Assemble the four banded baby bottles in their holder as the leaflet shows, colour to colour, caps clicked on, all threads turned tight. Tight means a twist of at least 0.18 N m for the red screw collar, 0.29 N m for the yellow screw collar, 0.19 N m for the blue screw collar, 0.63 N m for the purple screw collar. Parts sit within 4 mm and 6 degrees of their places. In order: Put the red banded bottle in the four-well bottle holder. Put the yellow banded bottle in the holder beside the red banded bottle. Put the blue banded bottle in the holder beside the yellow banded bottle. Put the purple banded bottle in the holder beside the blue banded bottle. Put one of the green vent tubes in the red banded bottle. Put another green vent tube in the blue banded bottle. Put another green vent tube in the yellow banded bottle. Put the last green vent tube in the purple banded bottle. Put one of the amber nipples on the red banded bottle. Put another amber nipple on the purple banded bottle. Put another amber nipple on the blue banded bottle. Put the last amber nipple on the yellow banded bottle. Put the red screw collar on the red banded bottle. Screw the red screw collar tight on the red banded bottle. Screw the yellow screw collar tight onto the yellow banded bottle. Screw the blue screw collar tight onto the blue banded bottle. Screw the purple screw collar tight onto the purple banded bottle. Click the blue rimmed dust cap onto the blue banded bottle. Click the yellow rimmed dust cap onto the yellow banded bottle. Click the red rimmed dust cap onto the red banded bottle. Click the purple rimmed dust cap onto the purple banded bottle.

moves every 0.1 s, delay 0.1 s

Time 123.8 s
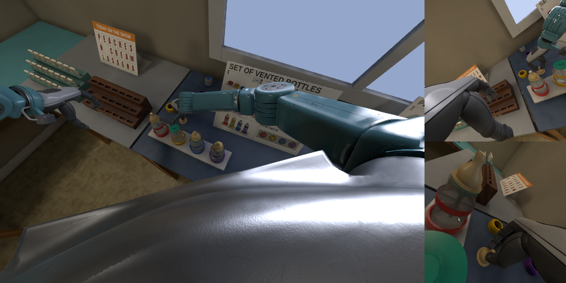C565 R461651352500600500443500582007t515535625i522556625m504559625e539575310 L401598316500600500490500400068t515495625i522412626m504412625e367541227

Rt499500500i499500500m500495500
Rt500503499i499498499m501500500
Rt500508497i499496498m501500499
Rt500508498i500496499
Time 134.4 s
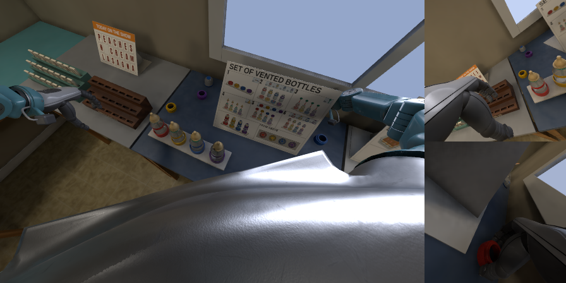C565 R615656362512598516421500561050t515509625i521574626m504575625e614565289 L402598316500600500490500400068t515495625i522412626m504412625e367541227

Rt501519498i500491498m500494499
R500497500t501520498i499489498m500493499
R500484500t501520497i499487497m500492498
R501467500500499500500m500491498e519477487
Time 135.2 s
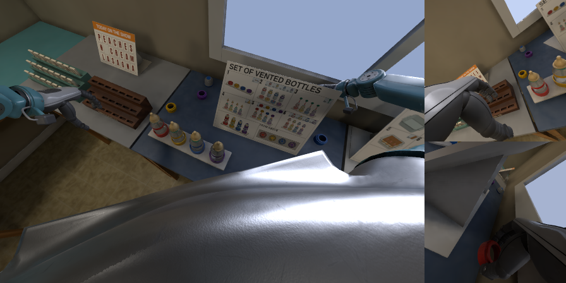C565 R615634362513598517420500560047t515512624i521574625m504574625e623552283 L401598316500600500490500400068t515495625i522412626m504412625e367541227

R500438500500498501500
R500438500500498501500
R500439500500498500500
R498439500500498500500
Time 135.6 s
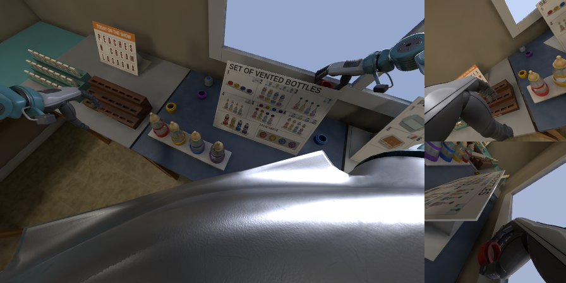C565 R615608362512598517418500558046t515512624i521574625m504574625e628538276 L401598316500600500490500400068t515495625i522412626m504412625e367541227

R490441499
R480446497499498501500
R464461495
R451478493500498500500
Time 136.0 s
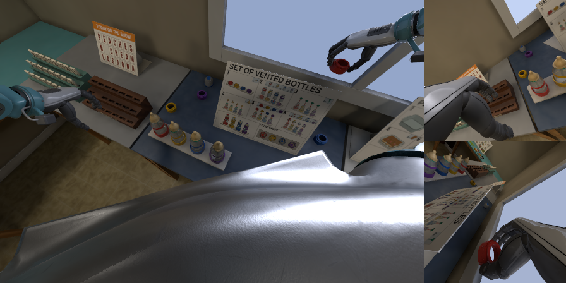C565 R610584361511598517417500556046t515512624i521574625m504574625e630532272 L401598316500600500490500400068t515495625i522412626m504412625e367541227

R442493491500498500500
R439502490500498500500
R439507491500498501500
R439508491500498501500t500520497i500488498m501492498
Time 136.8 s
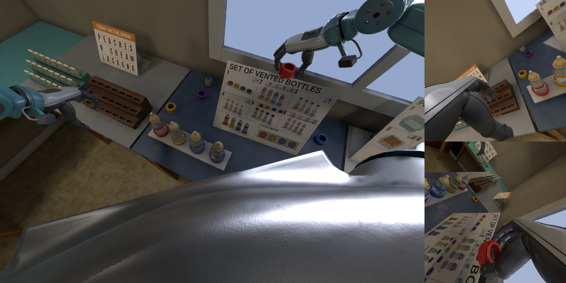C565 R559585354510598518414500551046t515512624i522574625m504574625e626539281 L401598316500600500490500400068t515495625i522412626m504412625e367541227

R439507490500497500500
R439507490
R440507490500498501500
R440507490500498501500
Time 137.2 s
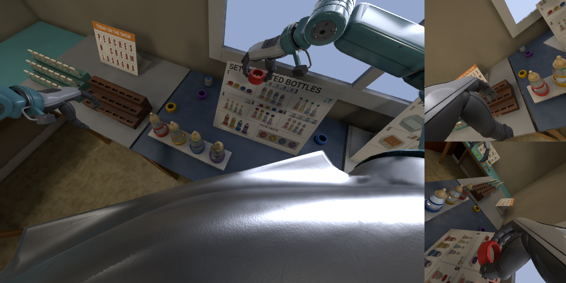C565 R534587349510598518412500548046t515512624i522574625m504574625e616548296 L401598316500600500490499400068t515495625i522412626m504412625e367541227

R439507490500498500500
R439507491500498500500
R439507491500498500500e449513527
R440507490500498501500
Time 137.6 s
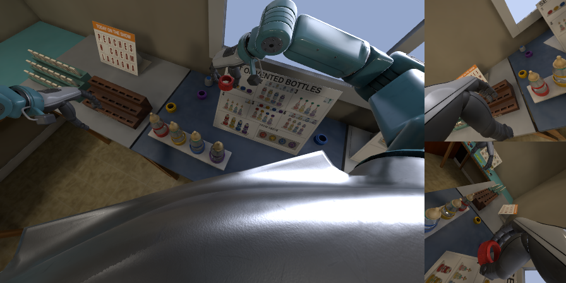C565 R508591345509598518411500546046t515512624i522574625m504574625e597557309 L402598316500600500490499400068t515495625i522412626m504412625e367541227

R440507490500498501500
R440507490500498500500
R439507491501498500500
R439507490501498501500
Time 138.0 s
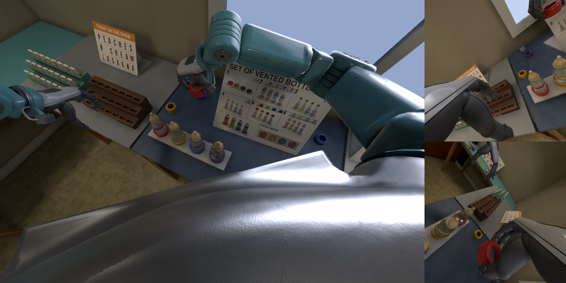C565 R482593341509598518410500543046t515512624i522574625m504574625e574561318 L401597316500600500490499400068t515495625i522412626m504412625e367541227

R439507490500498501500e444500502
R440508491500498501500e445493500
R441511491e446495495
R445516491501498501500e449500489
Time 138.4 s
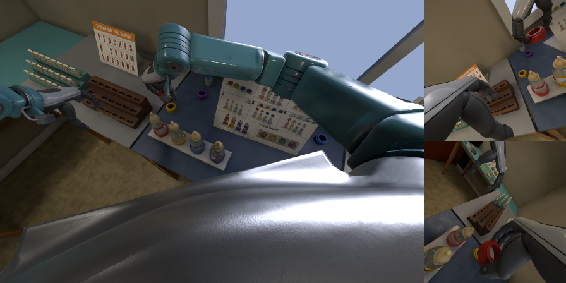C565 R456597337508598518409500541046t515512624i522574625m504574625e549561319 L402597316500600500490499400068t515495625i522412626m504412625e367541227

R455524493
R468530495500498501500e471504488
R482530497e484501493
R492525500e493499498
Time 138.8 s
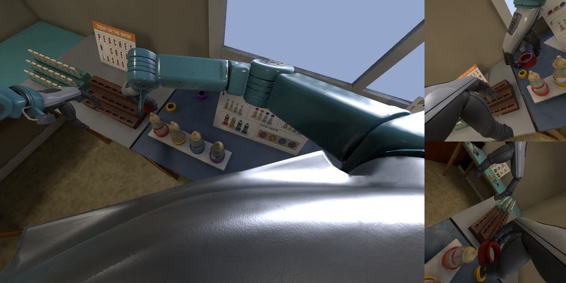C565 R439607334508598519408500539046t515512624i522574625m504574625e531562314 L402598316500600500490500400068t515495625i522412626m504412625e367541227

R498515501500500500500e498499500
hold
R500500500
hold
R500502500
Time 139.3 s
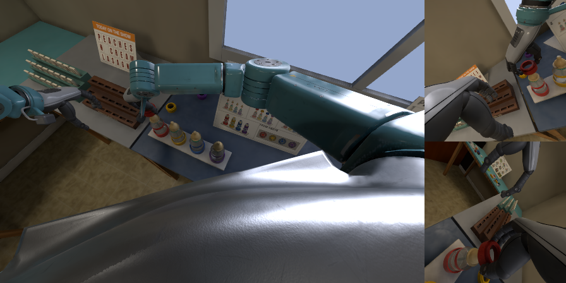C565 R438612334508598519408500539046t515512624i522574625m504574625e529561313 L402597316500600500490500400068t515495625i522412626m504412625e367541227

R499512501
R498523501
R498529500
R499528500
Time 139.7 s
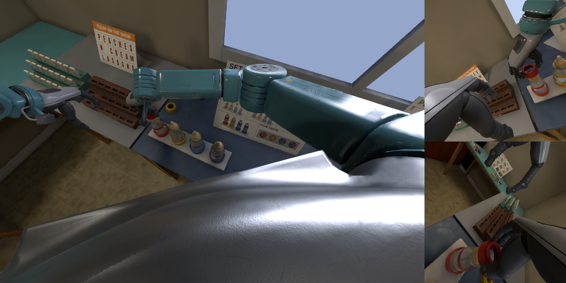C565 R437619335508598519408500539046t515512624i522574625m504574625e528564312 L401597316500600500490500400068t515495625i522412626m504412625e367541227

R500523500
R500516500t502520497i498488498m501491497
R500509500
hold
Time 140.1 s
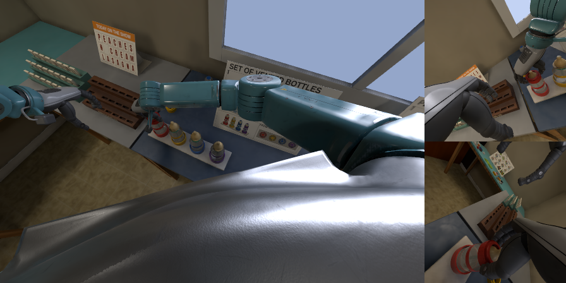C565 R437627335508598519408500539047t515512624i521574625m504574625e527568309 L401597316500600500490500400068t515495625i522412626m504412625e367541227

hold
Rt501515498i500491498m500494498
R500499500t500505500i500497500m500498500
Rt500499500i500501500m500501500
R500498500t500499500i500502500
Rt500499500i500502500m500502500
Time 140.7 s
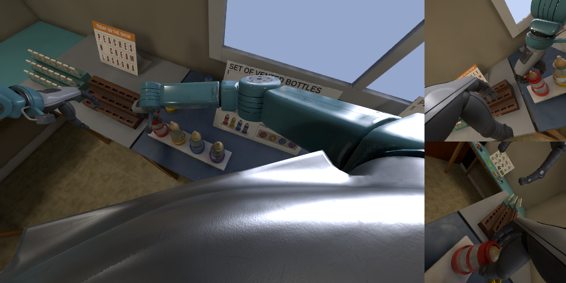C565 R437628334508598519408500539050t516510624i521575626m504575625e527568308 L402597316500600500490500400068t515495625i522412626m504412625e367541227

R501498501t500498500i500502500m500502500
R501496501t500495500i500507500m500508500
R501491500t500491500i500513500m500514500
R502484500t500487500i500517500m500517500
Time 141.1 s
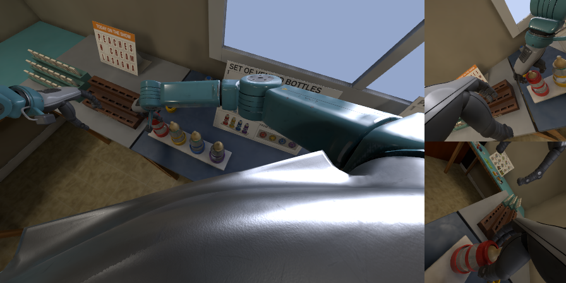C565 R437626335508598519408500539059t516506624i521580626m504580625e528568309 L402597316500600500490500400068t515495625i522412626m504412625e367541227

R505477501500501501500i500513500m500513500 L501501501
R521470505499504501500t500496500e524488516 L506508508500501500500
R539467509498506501500t500501500m500503500e540487520 L512517517500503500500
R552468512497508501500e550489519 L518526525500505500500
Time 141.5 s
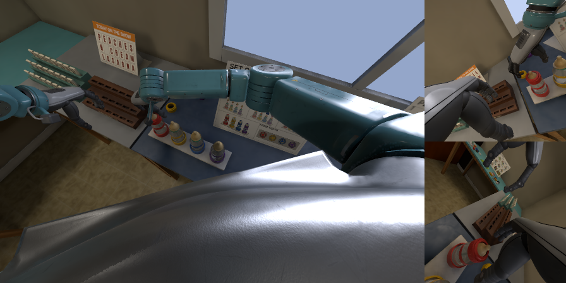C565 R443615336507598518409499542085t515496624i521596626m504595625e533565313 L403600319500600500489500401068t515495625i522412626m504412625e367542229

R556472512497508502500e554492515 L521531530500507500500
R557474512497509502500e554492510 L522533531500507500500
R557474512497509501500e553490506 L521530530501507500500
R557474512497509501500e552488502 L519527526501506500500
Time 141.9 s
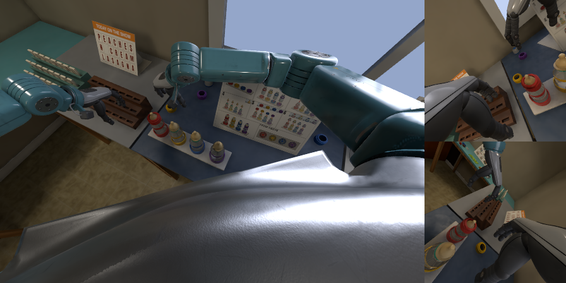C565 R466603341506599513415498553084t516497625i521596626m504596625e555561319 L412613331500600499480499402068t515495625i522412626m504412625e372549243

R558475511497509501500e552487498 L516523522501505500500
R558474512497509502500e551485494 L512518517501503500500
R557475512497509502500 L509514513501502500500
R557475512497509502500 L505508507
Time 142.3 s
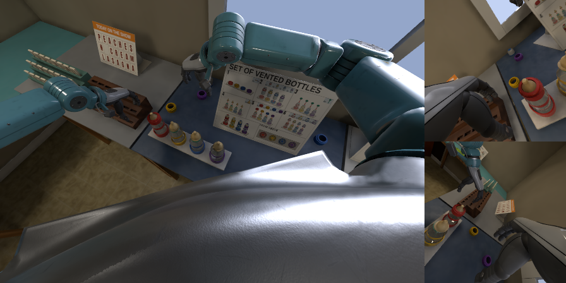C565 R490593345504599509423497563084t516497624i521596626m504596625e577556319 L418622340500600500474500404068t515495625i522412626m504412625e378554254

R557475512497509501500
R557474512497509501500
R556474511497509501500
R556475512497509502500
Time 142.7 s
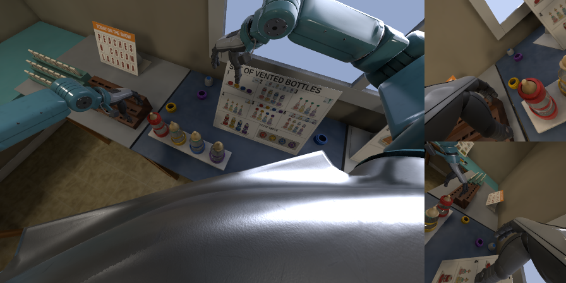C565 R514582350503600505432498573084t516497624i521596626m504596625e597549312 L419623341500600500473500404068t515495625i522412626m504412625e379556256

R555476512497508501500
R550478511498507501500
R543481509498506501500
R534485507498505501500
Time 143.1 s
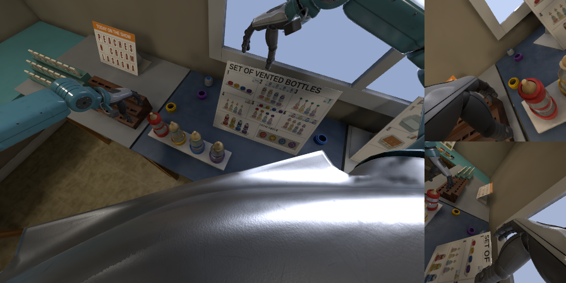C565 R536572355500600501440499580084t516497624i521596626m504596625e611543302 L419623341500600501473501404068t515495625i522412626m504412625e379556255

R525489505
R513494503500502500500
hold
R500500500
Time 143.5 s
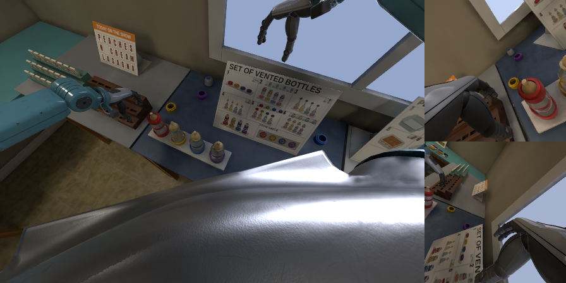C565 R545568356499600500444500583084t516497624i521596626m504596625e617540297 L419623341500600500473501404068t515495625i522412626m504412625e379556255

R500500500
hold
B499504495
B499511486
B498520476
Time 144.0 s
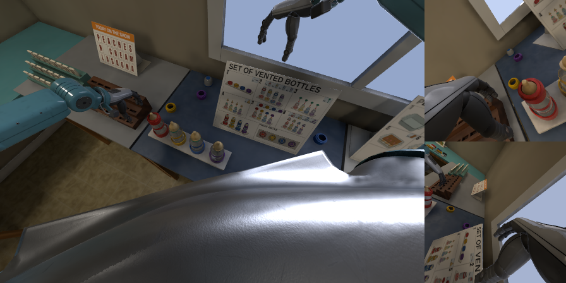C565 R545568356499600500444500583084t516497624i521596626m504596625e616540297 L419623341500600500473500404068t515495625i522412626m504412625e379556255

L499500500 B498527466
L499500500 B497534457
B497541449
B497547442
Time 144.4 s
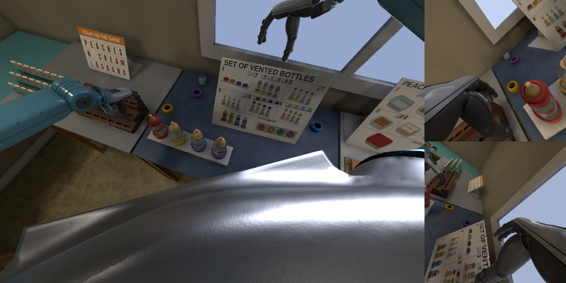C565 R545568356499600500444500583084t516497624i521596626m504596625e617540299 L419623341500600500473500404068t515495625i522412626m504412625e381556254

B497552435
B497556430
B497559426
B497562423
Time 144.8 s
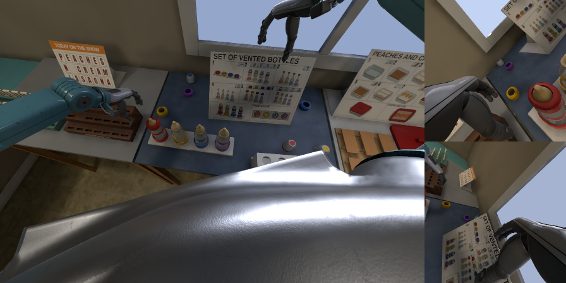C565 R545568356499600500444499583084t516497624i521596626m504596625e617540301 L419623341500600500473500404068t515495625i522412626m504412625e381556253

B497563421
B498564420
B498563421
B497561423
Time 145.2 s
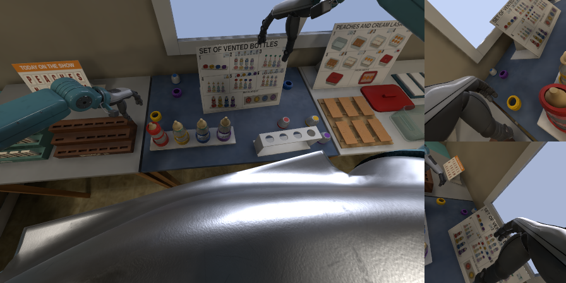C565 R545568357499600500444499583084t516497624i521596626m504596625e618540301 L419623341500600500473500404068t515495625i522412626m504412625e382556253

B497558427
B497555431
B497550437
B497545443
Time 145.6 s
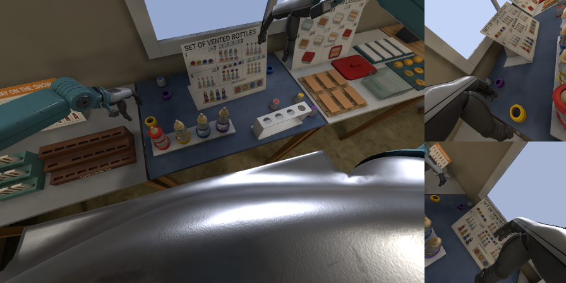C565 R545568357500600500444499583084t516497624i521596626m504596625e618540300 L419623341500600500473500404068t515495625i522412626m504412625e381556254

B498539451
B498532460
B498525469
B498517478
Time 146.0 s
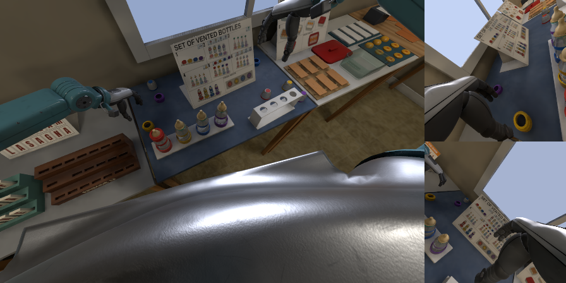C565 R545568356500600500444500583084t516497624i521596626m504596625e617540298 L419623341500600500473500404068t515495625i522412626m504412625e381556255

B499509488
hold
hold
hold
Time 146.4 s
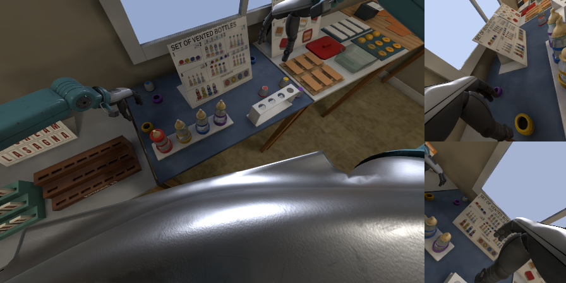C565 R545568356500600500444500583084t516497624i521596626m504596625e617540296 L419623341500600500473500404068t515495625i522412626m504412625e379556256

hold
hold
R483500496504496500500
R465500492509490499500
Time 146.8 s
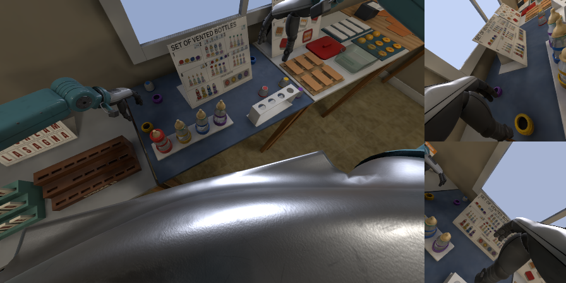C565 R545568356500600501443499582084t516497624i521596626m504596625e617540297 L419623341500600500473501404068t515495625i522412626m504412625e379556256

R451501488515484499500
R445501486520479499500
R445501484522476499500
R448501483523476499500
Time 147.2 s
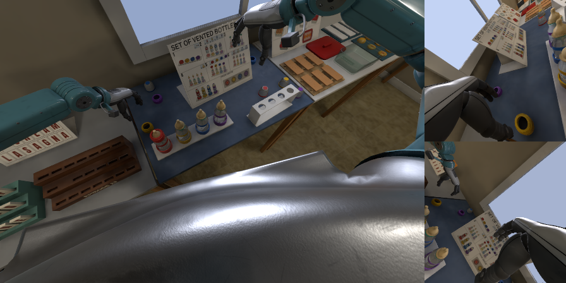C565 R524568352498597524424483563084t516497624i521596626m504596625e611544302 L419623341500600500473500404068t515495625i522412626m504412625e379556256

R451501481523476499500
R454502478522476499500e484512510
R457502475522476499500e485513508
R459502473522476499500e485514507
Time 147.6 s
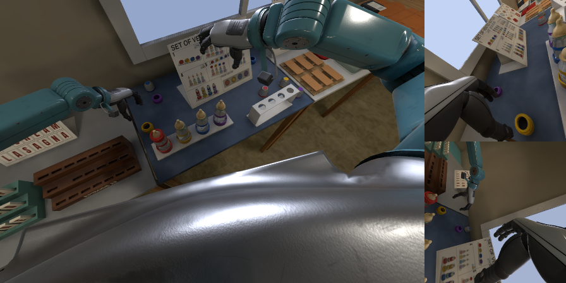C565 R503568345486584552408470525084t516497624i521596626m504596625e603549307 L419623341500600500473500404068t515495625i522412626m504412625e379556256

R461502469522477499500e485513507
R464503467522477499500
R465503465522476499500
R466502464522476499500
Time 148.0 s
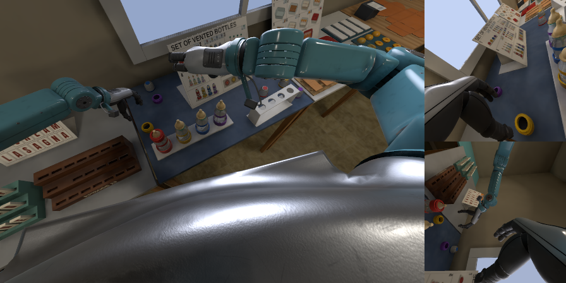C565 R486568332467564569406470482084t516497624i521596626m504596625e596555311 L419623341500600500473500404068t515495625i522412626m504412625e379556256

R466503463522476499500
R465504462522476499500
R464509462522476499500
R464517463521477499500
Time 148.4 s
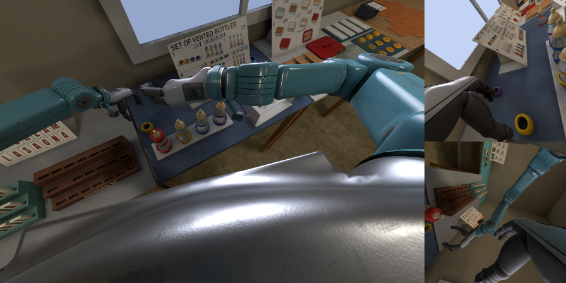C565 R470569316442542570419484443084t516497624i521596626m504596625e588559314 L419623341500600500473500404068t515495625i522412626m504412625e379556256

R469532469516482499500
R477546477511488499500
R487557487506494500500
R495562494 L502499498
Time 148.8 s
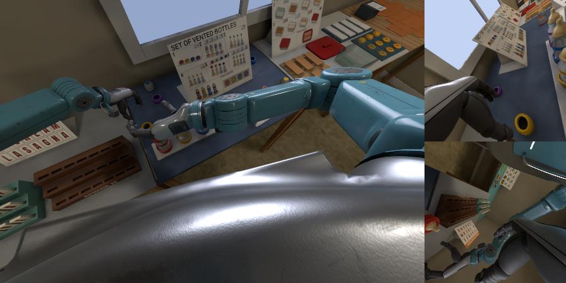C565 R458584304427528563434500424084t516497624i521596626m504596625e577567314 L419623341500600500473500404068t515495625i522412626m504412625e379556256

R499564498 L509495491500496500500
R500563500 L518490482500492500500
R501563500 L527486472500488500500
R501562500 L533483467499485500500
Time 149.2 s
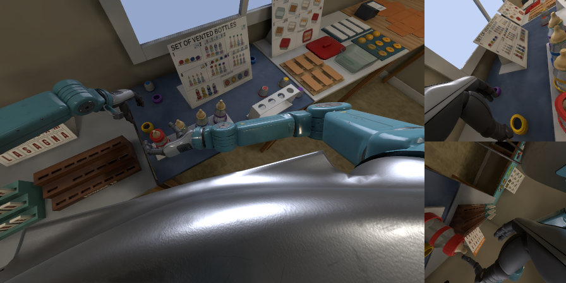C565 R457610303427527562435500424084t516497624i521596626m504596625e578584302 L424620336500600500481500402068t515495625i522412626m504412625e378556254

R501556500 L534482465500483500500
R500549500 L533483467500483500500
R500538500 L530488469499486500500
R500528500 L526494474499488500500e510508512
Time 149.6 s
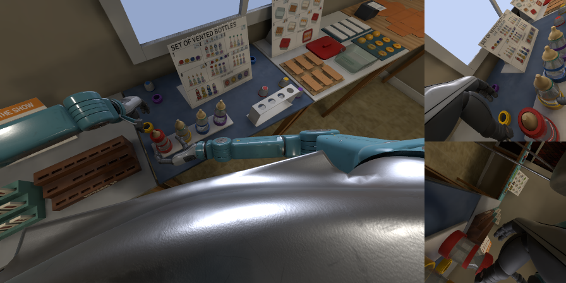C565 R457633303427527562435500424084t516497624i521596626m504596625e576595289 L438613321500600501504501400068t515495625i522412626m504412625e379559252

R501515500500500499500 L519503481499491500500
R500505500 L512509488500494500500
L505508494
hold
